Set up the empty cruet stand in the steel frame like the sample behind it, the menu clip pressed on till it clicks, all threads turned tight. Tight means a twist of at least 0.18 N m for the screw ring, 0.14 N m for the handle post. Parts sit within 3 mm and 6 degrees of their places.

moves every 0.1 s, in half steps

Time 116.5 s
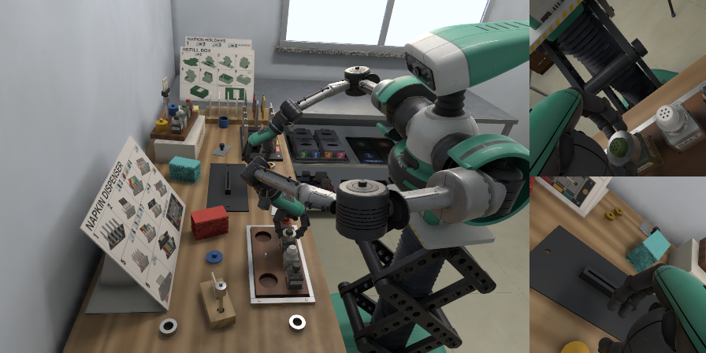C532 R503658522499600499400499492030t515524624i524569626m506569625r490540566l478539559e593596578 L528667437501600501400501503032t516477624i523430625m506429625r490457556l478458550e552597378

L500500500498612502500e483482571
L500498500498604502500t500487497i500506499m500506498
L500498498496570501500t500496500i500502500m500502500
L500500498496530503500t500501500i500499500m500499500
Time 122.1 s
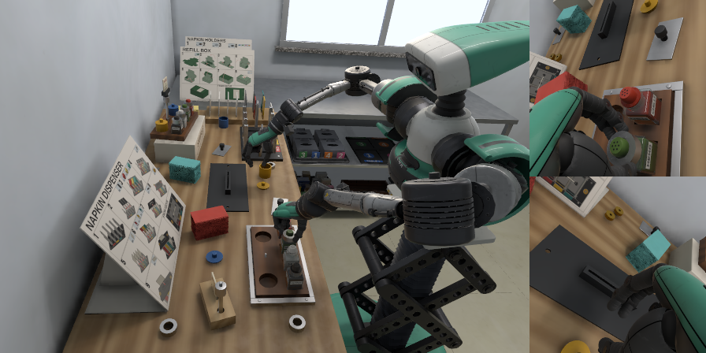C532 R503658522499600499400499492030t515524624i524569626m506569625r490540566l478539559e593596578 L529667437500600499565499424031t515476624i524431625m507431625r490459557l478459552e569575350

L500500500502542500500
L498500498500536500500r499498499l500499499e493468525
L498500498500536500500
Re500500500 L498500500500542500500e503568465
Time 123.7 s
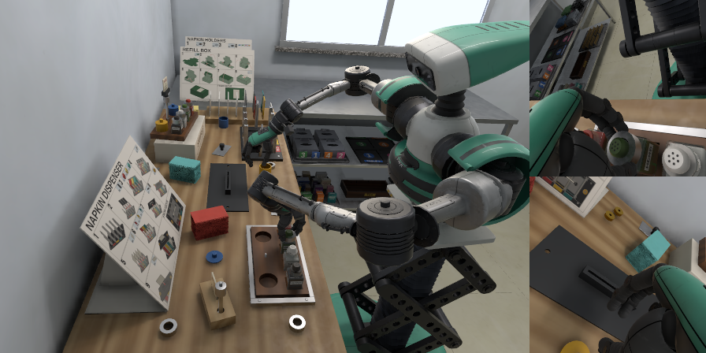C532 R503658522499600499400499492030t515524624i524569626m506569625r490540566l478539559e593596578 L528667437500600500427500432030t515476624i524431625m507431625r490457556l478458551e558596362

L500502500500538500500
L500502500500538500500e484498532
L500502500500540500500
L502502500498540500500
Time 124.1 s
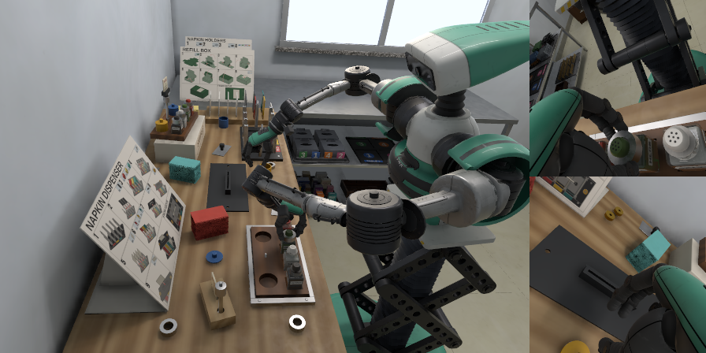C532 R503658522499600499400499492030t515524624i524569626m506569625r490540566l478539559e593596578 L528667437501600501410501457031t518477624i523431625m507431625r490457556l478458551e555597369

L502502498498536500500
L500502498500526500500
L500502498500518500500t498461483m499518493
L500500498500500500500
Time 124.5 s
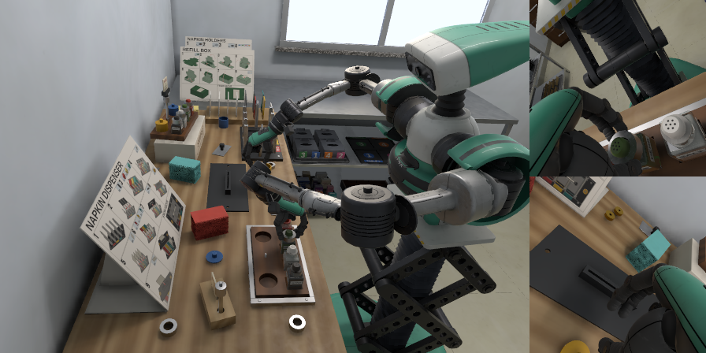C532 R503658522499600499400499492030t515524624i524569626m506569625r490540566l478539559e593596578 L528667437501600500404501473030t521476624i523431625m506432625r490457556l478458551e553597373

hold
L500500500t496462484
hold
Lt496462484
hold
L500500500500504500500
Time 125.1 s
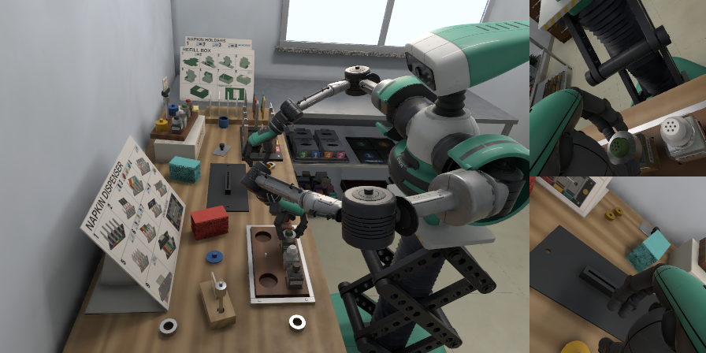C532 R503658522499600499400499492030t515524624i524569626m506569625r490540566l478539559e593596578 L528667437501600500405501469030t519476624i523431625m506432625r490457556l478458551e554597372

L500500500500510500500t495462484i498521493
L500500500500514500500
L500500500500516500500
L502500500500514500500
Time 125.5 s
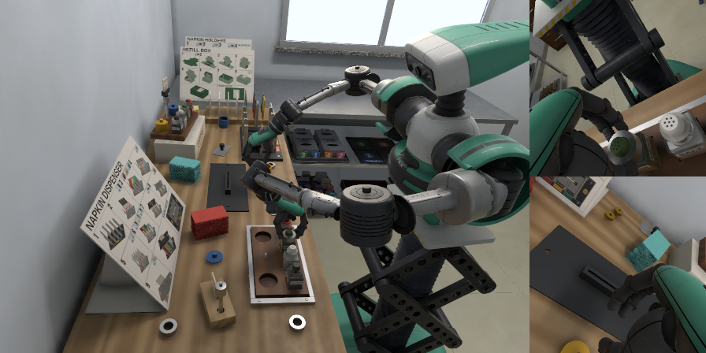C532 R503658522499600499400499492030t515524624i524569626m506569625r490540566l478539559e593596578 L528667437501600500403501477030t517476624i524431625m505432625r490457556l478458551e553597374

L500500500500498500500
Lt496462484
hold
hold
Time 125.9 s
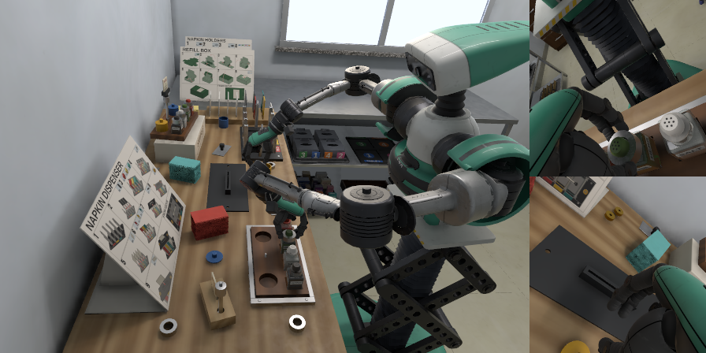C532 R503658522499600499400499492030t515524624i524569626m506569625r490540566l478539559e593596578 L528667437501600500403501475030t515476624i524431625m505432625r490457556l478458551e553598374

hold
L500500500500504500500t499467488i498518494m500516494
Lt499486496i499508498m500507498
Lt500501500i499500500m500499500
Lt500501500i499499500
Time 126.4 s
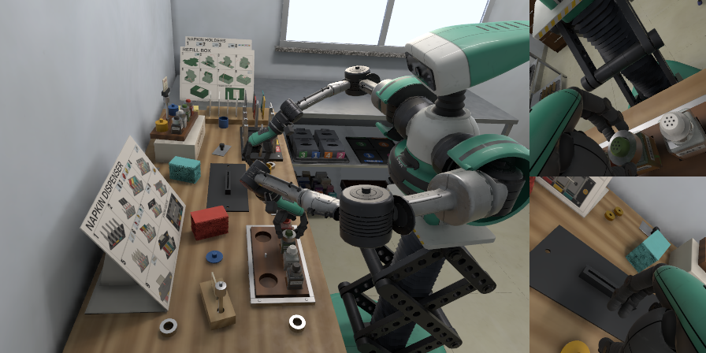C532 R503658522499600499400499492030t515524624i524569626m506569625r490540566l478539559e593596578 L528667437501600501403501476031t515477624i524430625m505432625r490457556l478458551e553598374

Lt500501500i500499500m500498500
Lt500501500i500498500m500498500
Lt500504500i500496500m500496500
L500498500t500509500i500491500m501491500r500501502l500501501
L502486500t500506500i500494500m501493500r500502506l501502505
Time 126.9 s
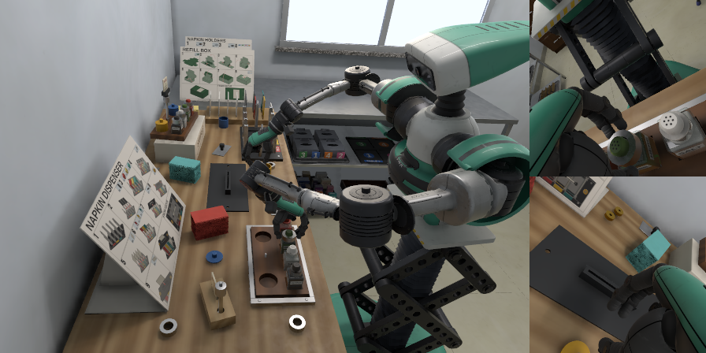C532 R503658522499600499400499492030t515524624i524569626m506569625r490540566l478539559e593596578 L528667437501600500403501477043t515483624i524424626m505425625r490457556l478458551e553598374

L502468498500498500500t500501500i500500499m501499500r500502504l501502504
L501450494500494500500t500502500i500498500m500497500r500501506l501501506
L500440488500488500500r500501505e509468475
L503452461500476500500r500501505l500500504e521470449
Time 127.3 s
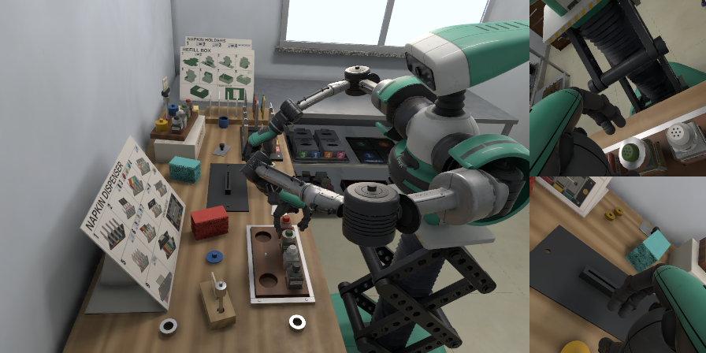C532 R503658522499600499400499492030t515524624i524569626m506569625r490540566l478539559e593596578 L528660437501600500403501474050t515486624i524421625m506421625r490459562l479461557e554594371

L504474429500462500500r500500502e541482418
L507492404500450500500r500500501e561494397
L506500394500440500500e573498395
L506504396500436500500e583500400
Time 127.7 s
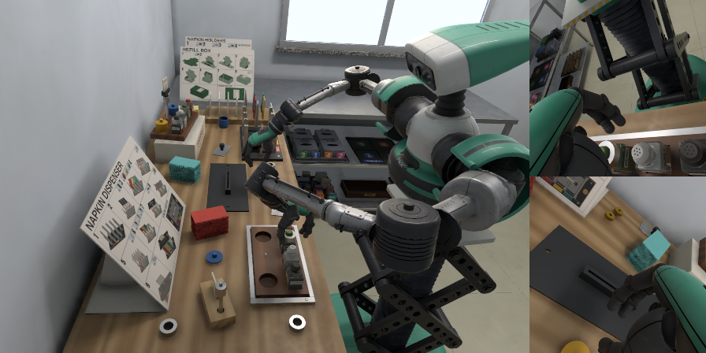C532 R503658522499600499400499492030t515524624i524569626m506569625r490540566l478539559e593596578 L529655419500600500418500442054t515487624i524419626m506419625r490460566l478461560e565591352

L507502400500434500500e589500411
L507502404500432498500e592502423
L507502404500432498500e598502432
L507504404500434500500e599504442
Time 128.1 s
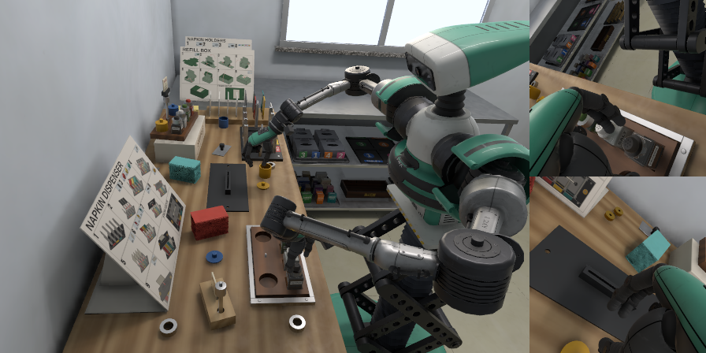C532 R503658522499600499400499492030t515524624i524569626m506569625r490540566l478539559e593596578 L531656401500600500449500414054t515487624i524419626m506419625r490460566l478461560e584591335

L505504404500434500500e598504452
L504520413500436500500
L504542427500442500500
L504568453500448500500
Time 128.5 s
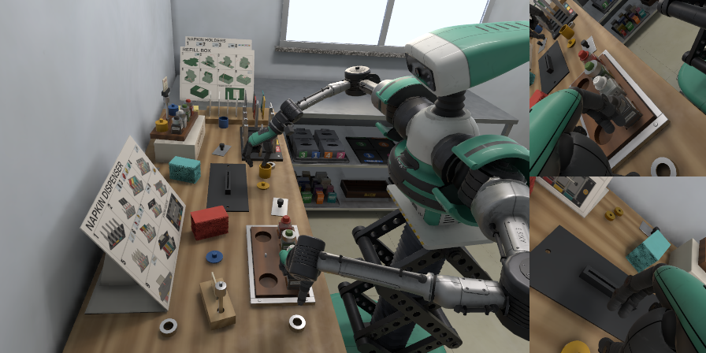C532 R503658522499600499400499492030t515524624i524569626m506569625r490540566l478539559e593596578 L532660381500600500499500400054t515487624i524419626m506419625r490460566l478461560e603593327

L501582478498454500500
L499574494498466500500
L500552500500480500500
L500528500500490500500
